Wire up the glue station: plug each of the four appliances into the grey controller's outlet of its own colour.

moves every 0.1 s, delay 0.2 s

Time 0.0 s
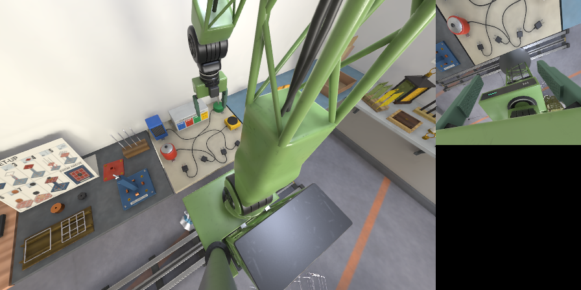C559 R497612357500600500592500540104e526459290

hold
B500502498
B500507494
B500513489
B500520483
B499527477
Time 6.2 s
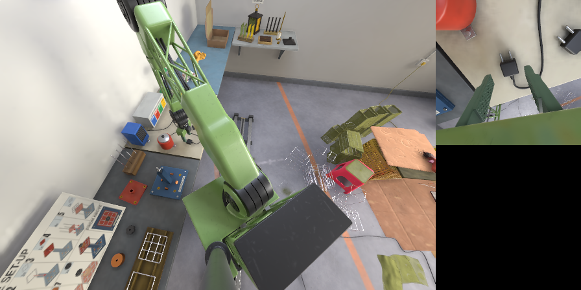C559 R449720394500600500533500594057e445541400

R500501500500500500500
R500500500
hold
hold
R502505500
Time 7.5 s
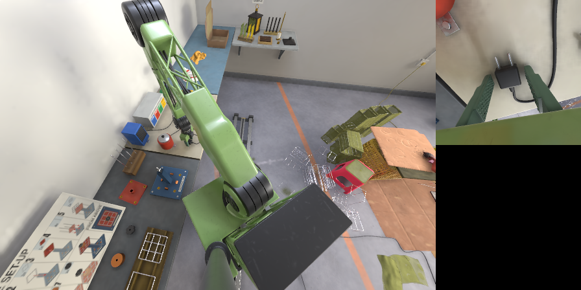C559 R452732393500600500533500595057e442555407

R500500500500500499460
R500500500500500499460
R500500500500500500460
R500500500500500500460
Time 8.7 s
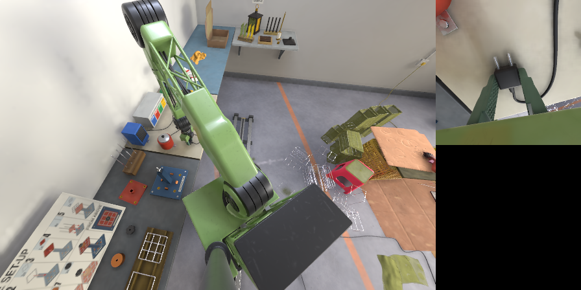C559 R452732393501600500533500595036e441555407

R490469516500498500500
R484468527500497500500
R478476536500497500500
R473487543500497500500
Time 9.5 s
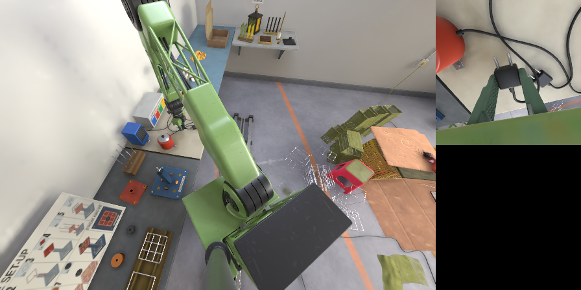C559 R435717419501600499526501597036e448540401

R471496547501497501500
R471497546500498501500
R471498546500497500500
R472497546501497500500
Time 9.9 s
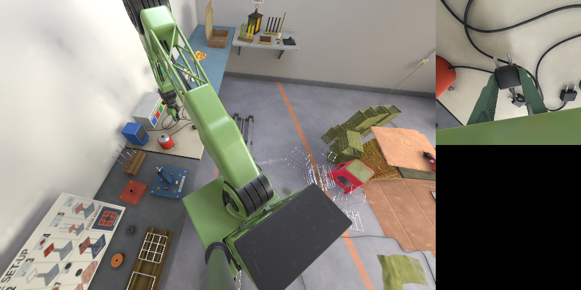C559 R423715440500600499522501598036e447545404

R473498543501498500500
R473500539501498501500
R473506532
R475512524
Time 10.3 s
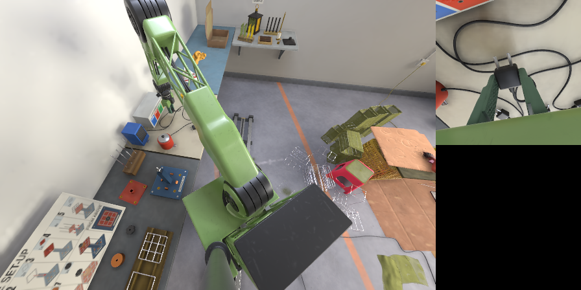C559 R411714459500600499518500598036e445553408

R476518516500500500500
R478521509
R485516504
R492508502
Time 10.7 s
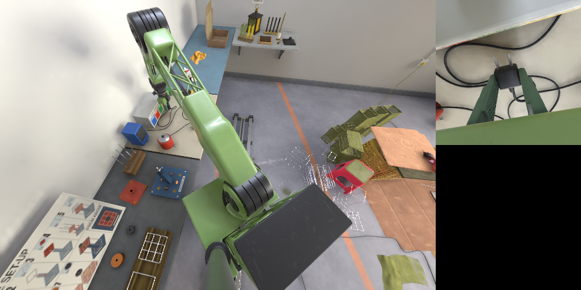C559 R400721467500600499517501599036e439565411

R498503501
hold
hold
hold
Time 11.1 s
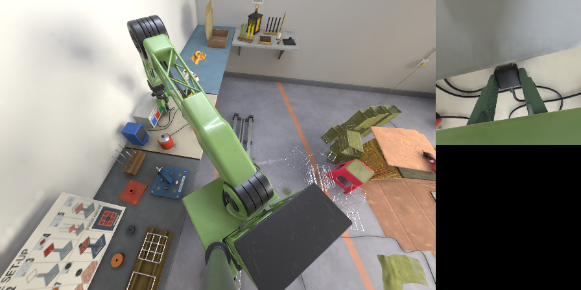C559 R398724467500600499517501598036e438568411

hold
R495500500
R490500501
R488500502501500500500
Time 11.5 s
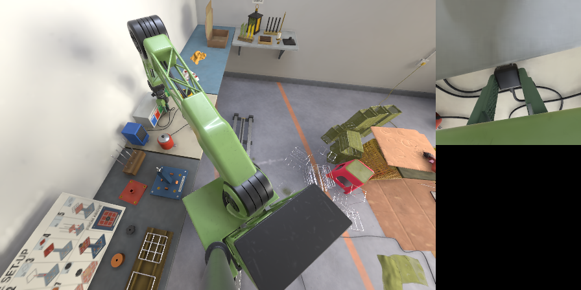C559 R397724467500600499517501598036e437568411

R488499502
R488499502
R488500502
R488500502
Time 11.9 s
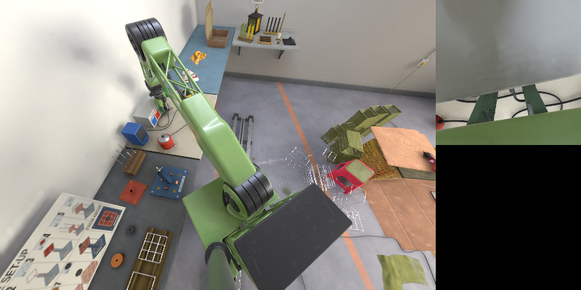C559 R392724468500600500517500598036e435570410

R488500502
R491500502
R492500502
hold
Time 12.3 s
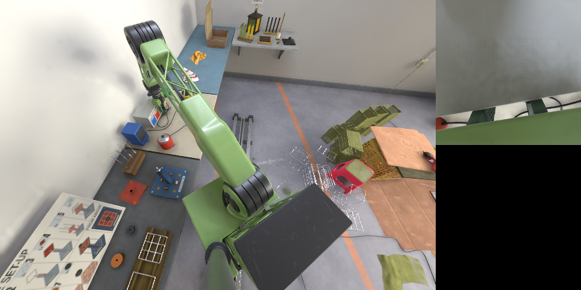C559 R390724469501600500518500598036e433571410

hold
R498500501
R502500500
R502500499
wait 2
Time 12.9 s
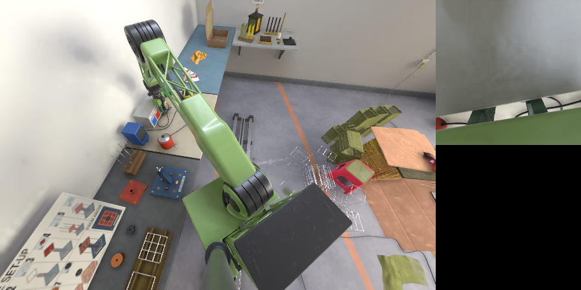C559 R391724469500600500518499598036e434570410

R500500499
R499500499500500500514
hold
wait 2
R501498500
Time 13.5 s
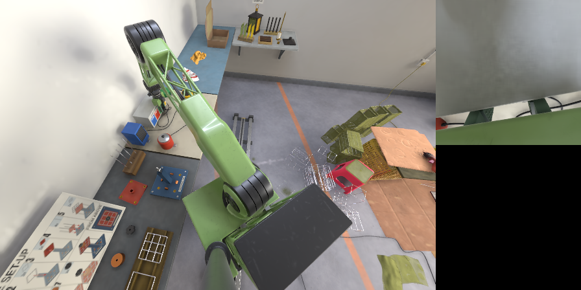C559 R390724469500600500518499598050e434570410

R502490500
R505480498500498500500
R516473493500495500500
R527473487500492500506
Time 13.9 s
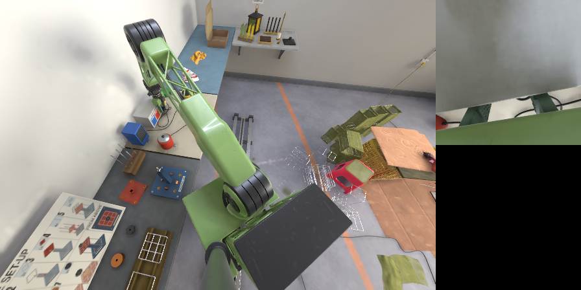C559 R391721468500600500517500598050e435566409

R537485479500490500500
R542500472500489500500
R545507470499488499500
R546507471499488499500
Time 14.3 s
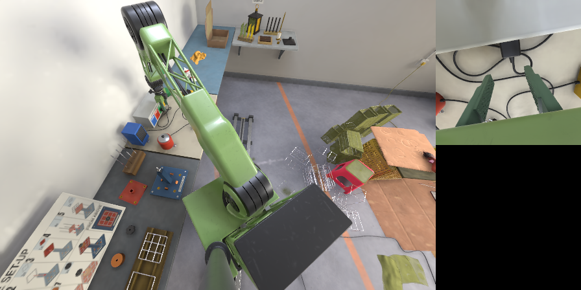C559 R404712461500600501505499600056e443553407

R546508470500489500500
R545508470500489500500
R545507471499489499500
R545508471499489499500
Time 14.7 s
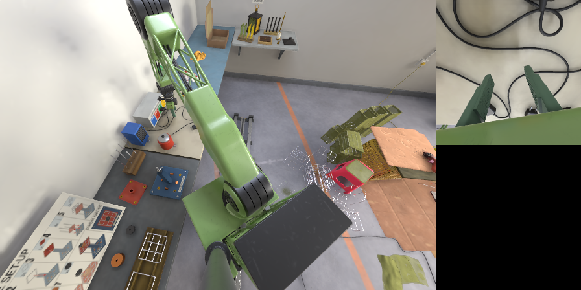C559 R424716448499600501487499599056e451546408

R545509470499489500500
R544507471500489500500
R538506475500490499500
R530505480499492499500
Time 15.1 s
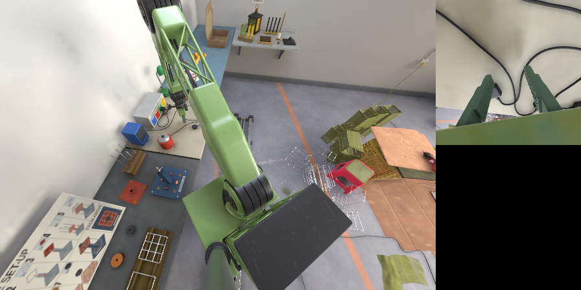C559 R444719435500600500470499595056e459544411

R520504487499495500500
R511502493
R503501498500499500500
R500500499
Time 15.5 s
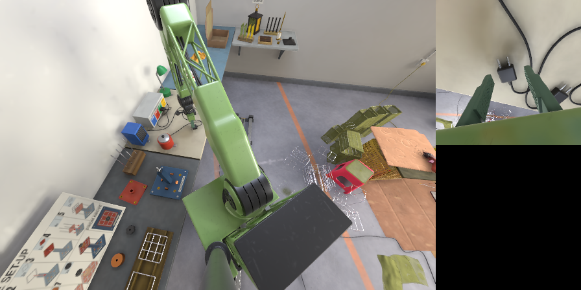C559 R455721427500600500460500592056e463543413

R500500500
hold
hold
hold
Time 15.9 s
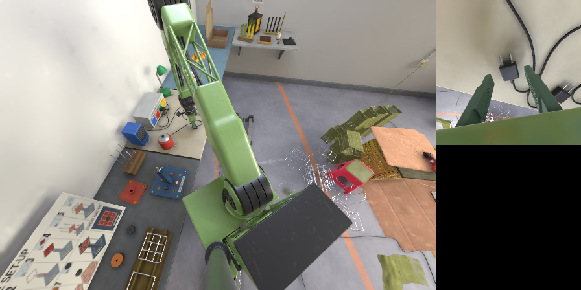C559 R456721427500600500460500592056e463543413

R502507500
R504514501
R505519502
R505519502
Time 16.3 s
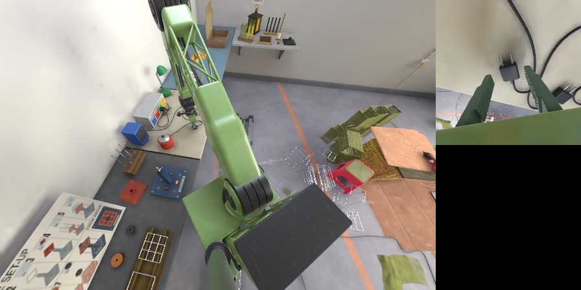C559 R457725427500600500460500591056e463546414

R504517502499500500500
R503513502
R502507501
hold
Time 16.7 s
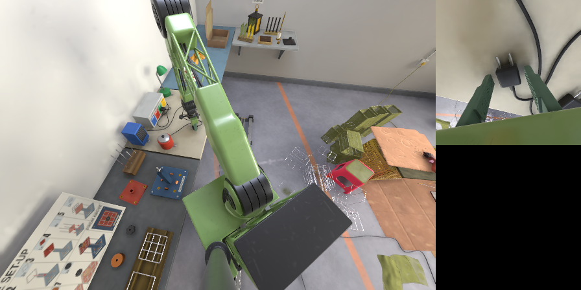C559 R458732428500600499460501591056e463553419

hold
R500500500500500500460
R500500500500500500460
R500500500500500500460
R500500500500500500460
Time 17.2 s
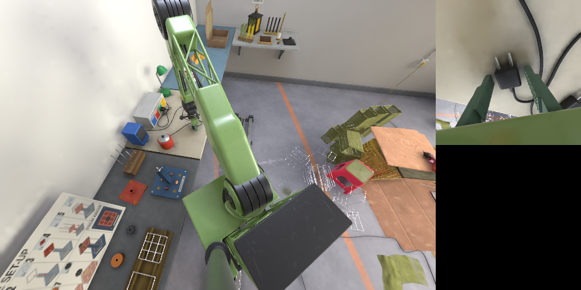C559 R459732428500600499460501591053e463554419

R500500500500500500463
hold
hold
hold
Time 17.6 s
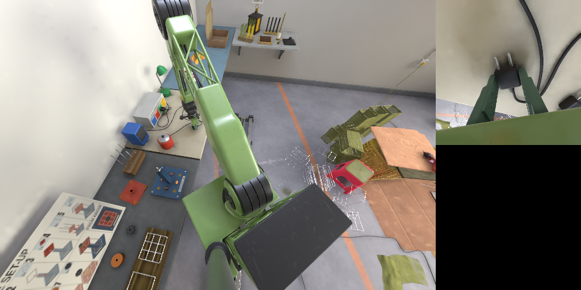C559 R459732428500600499460501591036e463554419

hold
hold
R499489502500502500500
R496478505500504500500
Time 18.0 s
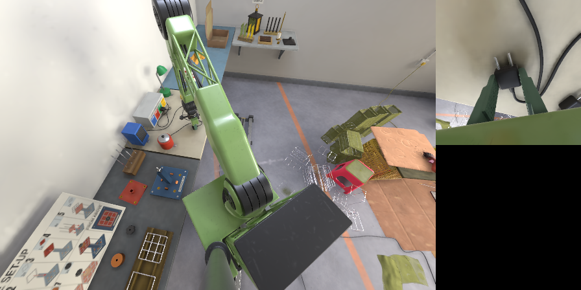C559 R459732428500600499460501591036e463554419

R488469513500507500500
R479468523500510500500
R471476532500512500500
R465487538500513500500
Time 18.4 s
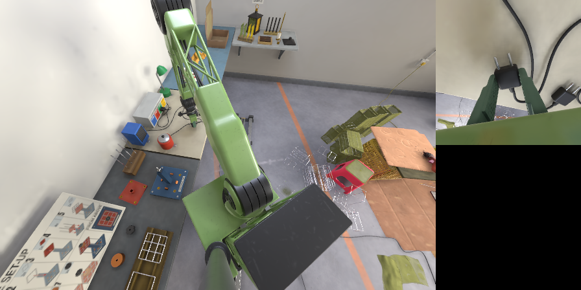C559 R455722432500600499467501595036e464544413

R462494540500514500500
R463495540501513500500
R464495540501513500500
R463497541501513500500
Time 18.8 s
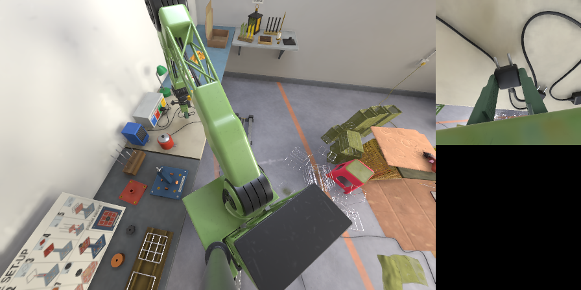C559 R440716449501600499487501599036e459546412

R462497541501513501500
R463496540501513501500
R466497537501511500500
R467500534501509500500
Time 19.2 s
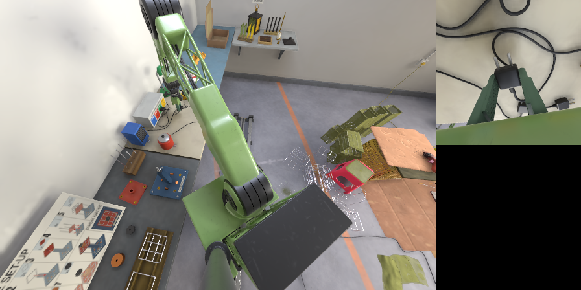C559 R424714467501600500507500600036e453554414

R469506527
R471512521
R474518514
R478520508500501501500
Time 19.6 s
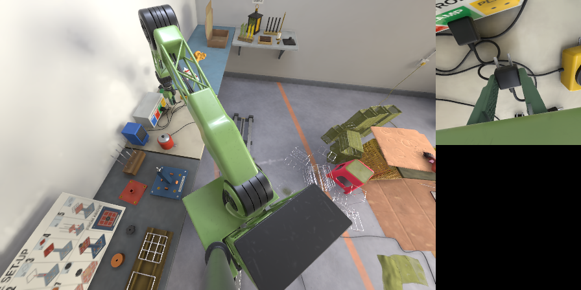C559 R409716480501600500518500598036e447566417

R485516504
R492509502
R497503500
hold
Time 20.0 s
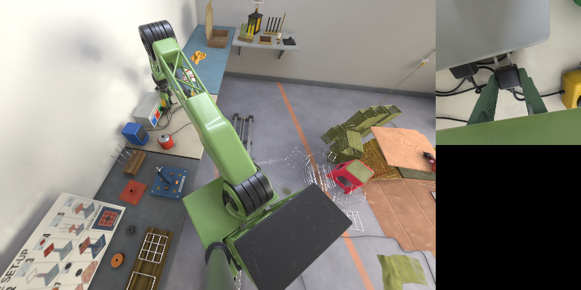C559 R401723484500600500519500598036e443575418

R500500500
hold
hold
hold
R495500500
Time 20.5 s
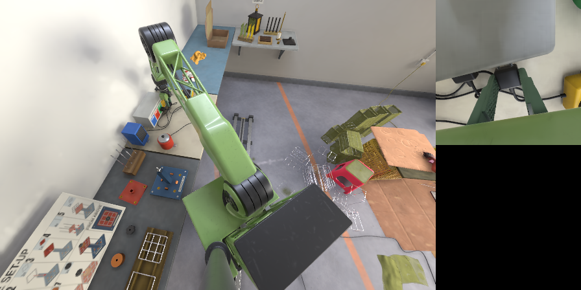C559 R401723484500600500519500598036e443575418

R490500501
R488500502
R489500502501499500500
R488501502
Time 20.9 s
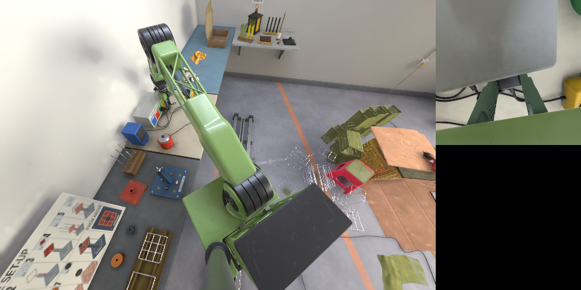C559 R398723484501600500519500598036e441576417

R488500502500500500500
R488500502
R488500502
R491500502
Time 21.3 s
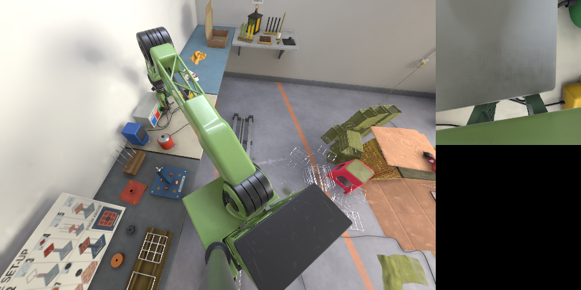C559 R393723485501600499518500598036e438579417

hold
hold
R498500501
R502500500
R502500499
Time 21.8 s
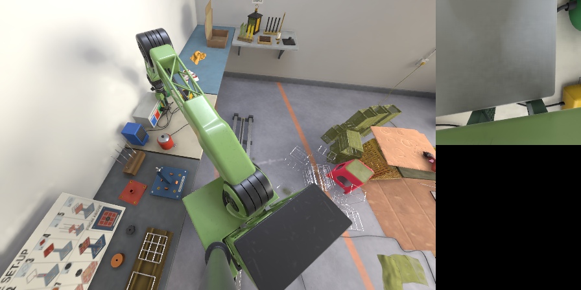C559 R393723485501600499518500598036e438579417

hold
R501500498
hold
hold
R500500499
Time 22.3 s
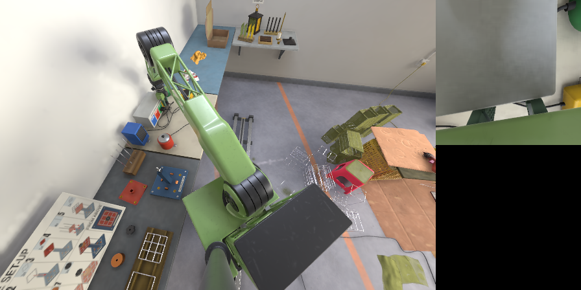C559 R393723485500600500518500598036e439578417

R499500499500500500514
hold
hold
hold
R501498500
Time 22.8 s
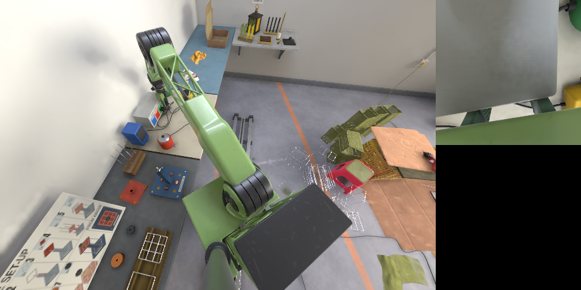C559 R393724485500600500518500598050e439579417

R502490500
R506480499
R517473496500501500500
R530474493500503500506
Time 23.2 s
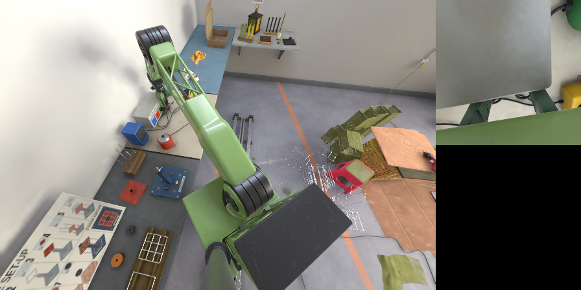C559 R394719485500600500518500598050e440575416

R542486489500504500500
R549499487500504499500
R551507486500504499500
R552508486500504500500
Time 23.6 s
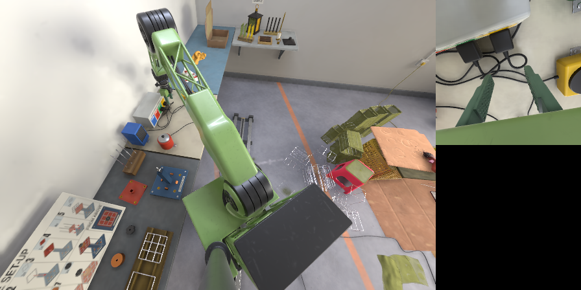C559 R411713480500600501523499597056e449561416

R552508486500504500500
R552507486499504500500
R552508486499504500500
R552508486500504499500
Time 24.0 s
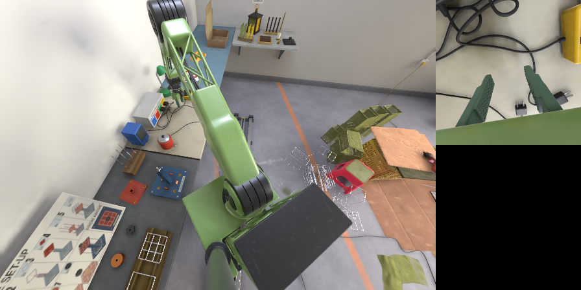C559 R434716474500600501529499596056e461555419

R551508486500504499500
R550507486500504500500
R544507488500503500500
R535505490499503500500
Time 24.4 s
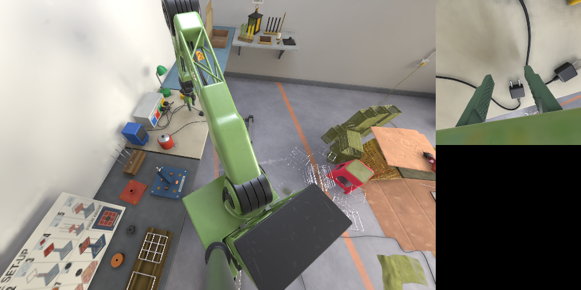C559 R457720468500600501535499594056e474551422

R522504494
R512502497
R504501499500500499500
hold
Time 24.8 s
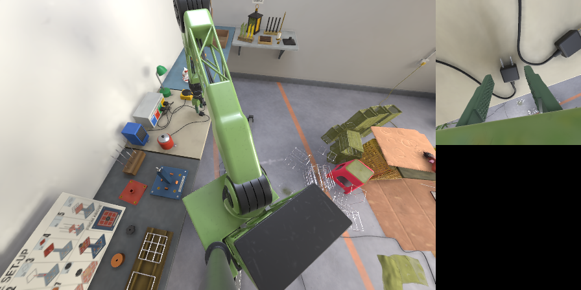C559 R468721465500600500538500593056e481550425

hold
R502506499
R504513498
R505519498
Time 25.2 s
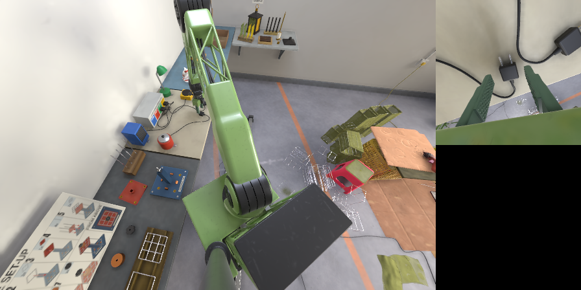C559 R468722464500600500538500593056e481551425

R505520497
R505517497
R503513498
R502507499
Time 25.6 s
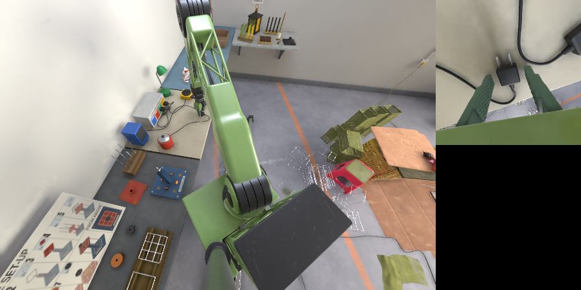C559 R470730463501600500538500593056e481557428

hold
hold
R499500500500499500460
R499500500500499500460
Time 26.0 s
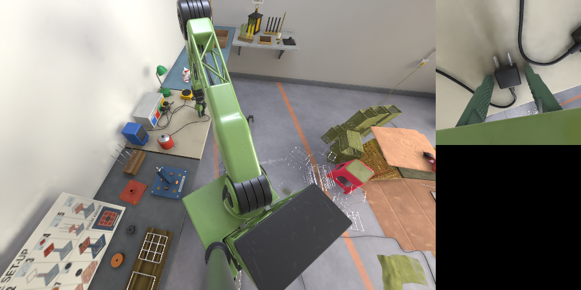C559 R471732463500600500538500593056e482559429

R500500500500500500460
R500500500500500500460
R500500500500500500490
R500500500500500500490
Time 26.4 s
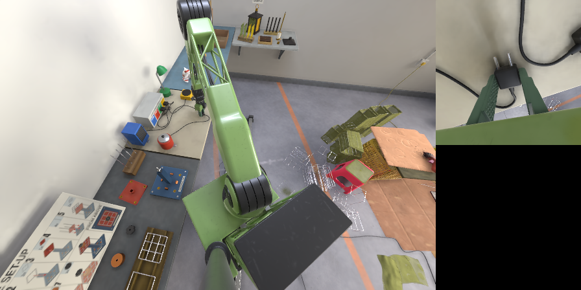C559 R471732463501600500537500593037e481559429

R500500500500500500490
hold
hold
hold
